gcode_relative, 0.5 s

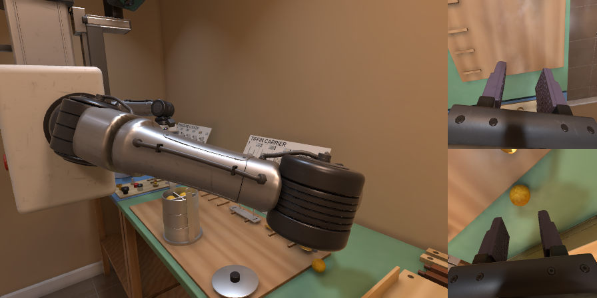R 510 -381 949, 0 0 -100, 87 -49 0, 42. L 379 264 1100, -9 -29 -95, -95 30 0, 42. Base. Camera -31 -741 1331, 55 81 -21, 82 -57 -3

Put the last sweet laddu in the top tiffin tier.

T1 G91 G1 X9.6 Y19.8 Z-37.1
